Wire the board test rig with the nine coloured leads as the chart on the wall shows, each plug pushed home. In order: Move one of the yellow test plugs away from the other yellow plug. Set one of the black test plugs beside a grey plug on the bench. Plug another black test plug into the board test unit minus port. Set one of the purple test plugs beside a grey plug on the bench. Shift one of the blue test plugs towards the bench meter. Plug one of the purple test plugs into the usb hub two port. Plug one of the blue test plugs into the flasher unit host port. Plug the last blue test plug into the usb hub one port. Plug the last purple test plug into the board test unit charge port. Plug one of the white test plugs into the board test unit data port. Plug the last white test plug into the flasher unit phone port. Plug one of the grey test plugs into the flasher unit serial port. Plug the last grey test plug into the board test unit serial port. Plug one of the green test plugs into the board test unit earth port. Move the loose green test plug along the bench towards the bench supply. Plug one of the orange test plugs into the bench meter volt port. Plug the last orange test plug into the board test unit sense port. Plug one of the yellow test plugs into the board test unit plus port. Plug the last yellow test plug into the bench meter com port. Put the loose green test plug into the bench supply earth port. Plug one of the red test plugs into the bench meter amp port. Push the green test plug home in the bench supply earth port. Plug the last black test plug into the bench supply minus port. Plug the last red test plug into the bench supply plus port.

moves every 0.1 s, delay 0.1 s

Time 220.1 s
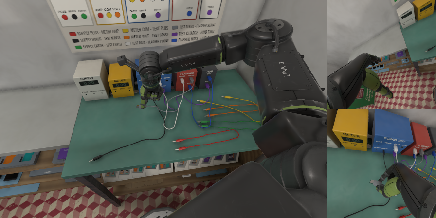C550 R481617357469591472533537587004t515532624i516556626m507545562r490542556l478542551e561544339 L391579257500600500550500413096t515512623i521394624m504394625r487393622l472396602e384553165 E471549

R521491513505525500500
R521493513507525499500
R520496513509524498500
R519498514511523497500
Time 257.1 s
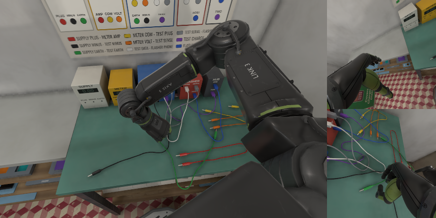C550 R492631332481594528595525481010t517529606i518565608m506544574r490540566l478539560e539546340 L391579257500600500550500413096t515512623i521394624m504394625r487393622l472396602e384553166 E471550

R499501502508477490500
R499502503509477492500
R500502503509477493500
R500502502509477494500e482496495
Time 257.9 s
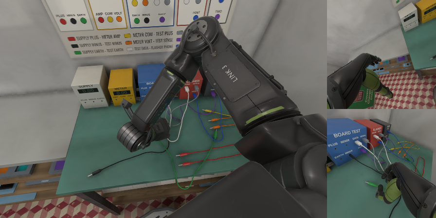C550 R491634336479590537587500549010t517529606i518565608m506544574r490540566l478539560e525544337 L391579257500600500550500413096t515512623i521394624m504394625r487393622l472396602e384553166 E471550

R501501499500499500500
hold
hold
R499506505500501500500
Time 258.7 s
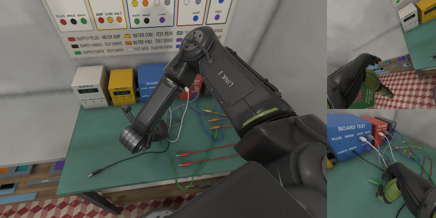C550 R489640339478590537586500551010t517529606i518565608m506544574r490540566l478539560e525550338 L391579257500600500550500413096t515512623i521394624m504394625r487393622l472396602e384553166 E471549

R499509501
R501507500
R501505500
R501502500
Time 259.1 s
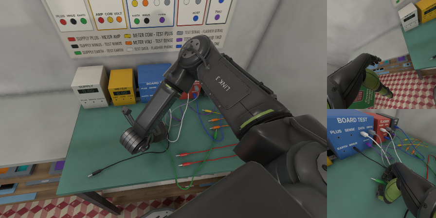C550 R488645340478590537586500551010t517529606i518565608m506544574r490540566l478539560e524554338 L391579257500600500550500413096t515512623i521394624m504394625r487393622l472396602e384553166 E471549

hold
hold
Rt500505500i500495500
hold
hold
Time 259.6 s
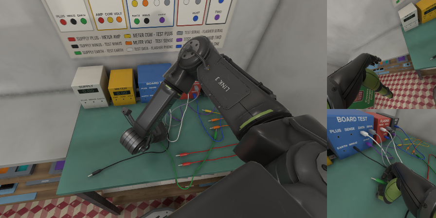C550 R488645340478590538586500551009t517530606i518564608m506544574r490540566l478539560e524554338 L391579257500600500550500413096t515512623i521394624m504394625r487393622l472396602e383553166 E471549

Ri501495500
hold
Rt500497500i501495500
Rt500501499i500498499
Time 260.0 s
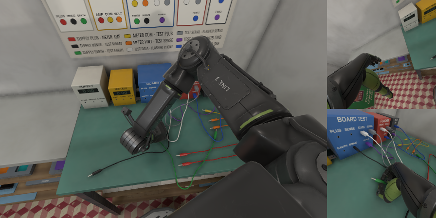C550 R488645340478590538586500551002t518534606i519558608m506544574r490540566l478539560e524554338 L391579257500600500550500413096t515512623i521394624m504394625r487393622l472396602e384553166 E471549

Rt501509496i502491495m500500497r500500498l501500498
Rt502518491i503486490r500500497
Rt502519489i503484489m500500497l501500497
R502498500t502520488i503482488m500500497r500500497l501500497
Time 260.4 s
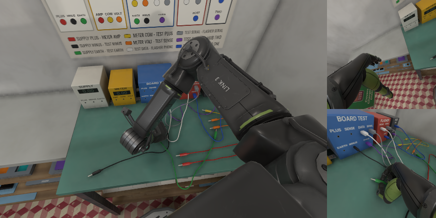C550 R488646340477590537586500551000t518535605i520556607m507544572r490540564l479539558e524554338 L391579257500600500550500413096t515512623i521394624m504394625r487393622l472396602e384553166 E471549

R502493500t502518490i503484490m500500497r500500497
R500483504502503498500t502517491m500500497l501500498
R496472511504508494500t501512493i502488492m500500497r500500497l500500498
R492470521506512489500t501508496i501491495m500500497l500500498
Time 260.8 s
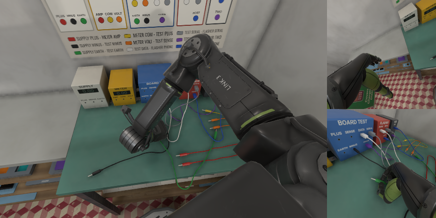C550 R488642341479590539587498550000t518536606i519556608m507544569r490540561l479539555e524552337 L391579257500600500550500413096t515512623i521394624m504394625r487393622l472396602e383553166 E471550

R488476530507515485500t501509495i501490494m500500497r500501497l500500498
R486485534506516484500i500491495m500500497r500501497l500501498
R487492535505515485500t501508495m500500497l500501498
R489498533504513487500t501510495i502490494m500501498r499501498
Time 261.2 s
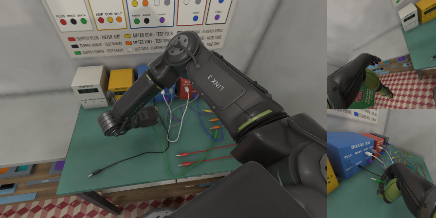C550 R483632354507587549593476529000t518536606i519556608m507544565r490541558l479540553e514551334 L391579257500600500550500413096t515512623i521394624m504394625r487393622l472396602e384553166 E471550

R493508527502508492500t502512493i503488492l500501499
R497515520501504497500t502514492i503486491m500501499r499502499
R500514513501501499500t502516490i503484489l500501499
R500510507t503518489i504483488
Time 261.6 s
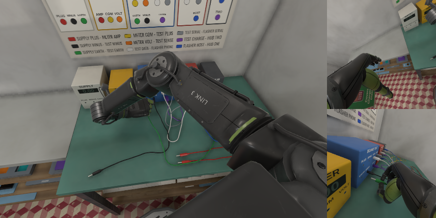C550 R480635365526583549592463515000t518536606i519556607m507545563r490542556l478541551e504560328 L392579257500600500550500413096t515512623i521394624m504394625r487393622l472396602e384553166 E471549

R501504504t502516491i503485490e500509499
Rt501511494i502488493m500500499r500501499l500501499
Rt501508496i502491495
hold
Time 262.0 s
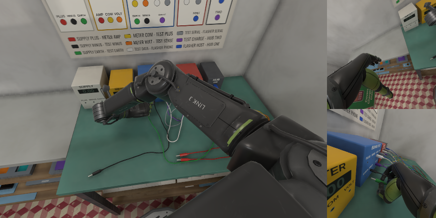C550 R480638368526583549591462515000t518536606i519556608m507545562r490543556l478542551e504564327 L391579257500600500550500413096t515512623i521394624m504394625r487393622l472396602e384553166 E471549

hold
R501499499m500500501r500500501l501499501
hold
R501500503501502501500
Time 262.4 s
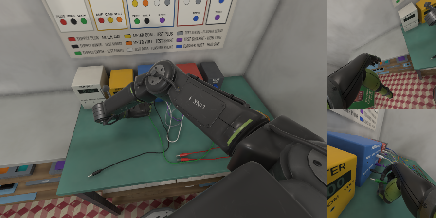C550 R480638368526583549591463516000t518536606i521556608m507545562r490543555l478542550e504564327 L391579257500600500550500413096t515512623i521394624m504394625r487393622l472396602e384553166 E471550

R502500507501505501500
R502500508e500511498
R501499507500502500500e501509498
R502499505e500504498
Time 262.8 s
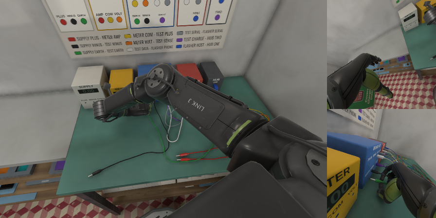C550 R480638370527583549592463511000t518536606i521556608m507545563r490543556l478542551e503567326 L391579257500600500550500413096t515512623i521394624m504394625r487393622l472396602e384553166 E471549

Re499502499
hold
hold
R501498501499501500500
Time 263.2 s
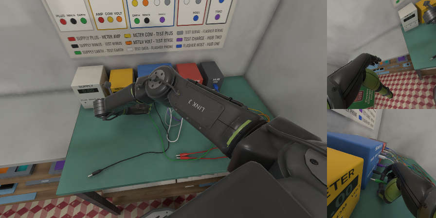C550 R480638371528583549592463510000t518536606i521556608m507545563r490543556l478542551e503568326 L391579257500600500550500413096t515512623i521394624m504394625r487393622l472396602e384553166 E471550

R501498502499502500500
R500499503499502501500e500507498
R500499504e501510499
R501499505
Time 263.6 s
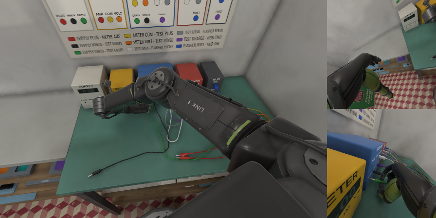C550 R479638372528584547593464509000t518536606i521556608m507545563r490543556l478542551e503569326 L391579257500600500550500413096t515512623i521394624m504394625r487393622l472396602e384553166 E471549

R502499504
Rt503510495i500490494
Rt504512493i501488492
Rt504514492i501487491
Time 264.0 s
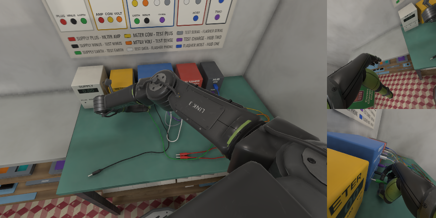C550 R479638374528584547593464509000t517536606i520556608m507545563r490543556l478542551e503570326 L391579257500600500550500413096t515512623i521394624m504394625r487393622l472396602e384553166 E471550

R501499502t504516490i503486490
Rt505518489i504484489
Rt505519488i504482487
hold
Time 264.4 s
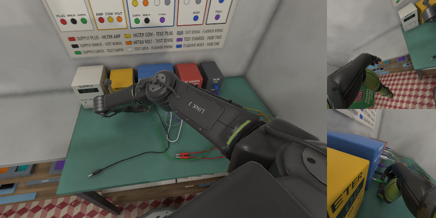C550 R479638374528584547593464509000t517536605i519556607m507545563r490543556l478542551e503571325 L391579257500600500550500413096t515512623i521394624m504394625r487393622l472396602e384553166 E471549

Rt504519488i504482488
hold
R502498499
R503498495
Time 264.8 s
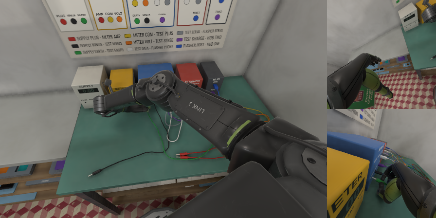C550 R479638374528584547593464509000t518536605i519555607m507545563r490543556l478542551e503571325 L391579258500600500550500413096t515512623i521394624m504394625r487393622l472396602e384553166 E471549

R503498492t503518489i504483488
R502498491t502514492i503487491m500500499r500500499l500501499
Rt502510495i502491494
R501499500t501508496i501492495
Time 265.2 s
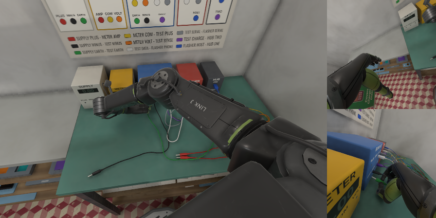C550 R480638371528584547593464509000t519536605i519555608m507545562r490543556l478542551e505569326 L391579257500600500550500413096t515512623i521394624m504394625r487393622l472396602e384553166 E471549

hold
Ri502492495m500500501l500500501
hold
hold
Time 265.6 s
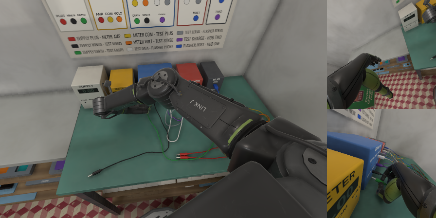C550 R480638371528584547593464509000t519536606i519555608m507545562r490543555l478542550e505569326 L391579257500600500550500413096t515512623i521394624m504394625r487393622l472396602e384553166 E471550

R502500499499496499500
R503500499498492499500
R504500499498491500500
R504499500498492500500
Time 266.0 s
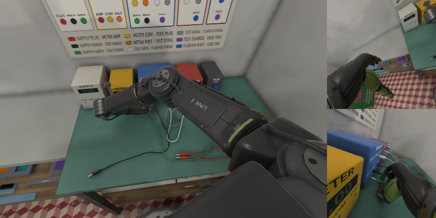C550 R480638371526584547592463515000t519536606i520556608m507545563r490543555l477543551e506568328 L391579257500600500550500413096t515512623i521394624m504394625r487393622l472396602e384553166 E471550

R502499501498495500500
R501499503
hold
hold
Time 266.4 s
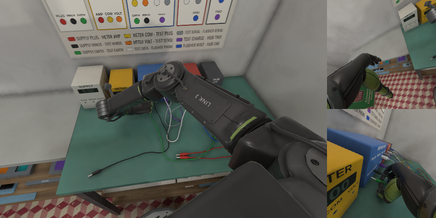C550 R480638372523585547590463523000t519536606i520555608m507545563r490543555l477543551e508566329 L391579257500600500550500413096t515512623i521394624m504394625r487393622l472396602e384553166 E471549

hold
hold
R501500500501502500500
R501500501501505500500
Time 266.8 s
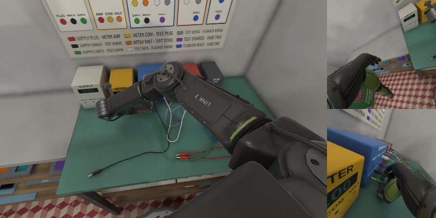C550 R480638372523585547590463522000t519536606i520555608m507545563r490543555l477543551e508566329 L391579257500600500550500413096t515512623i521394624m504394625r487393622l472396602e384553166 E471550

R500499503
R500498505
R500497505
R500497504
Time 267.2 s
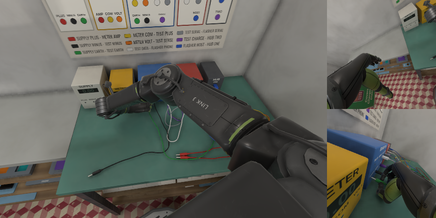C550 R480638373525585546591463518000t519536606i520555608m507545563r490543555l477543551e507568328 L391579257500600500550500413096t515512623i521394624m504394625r487393622l472396602e384553166 E471549

Rt502511495i501490494r500500501l501499500
Rt503513493i502488492
R501498503t503515492i502486491
R501498503t504517490i504485490
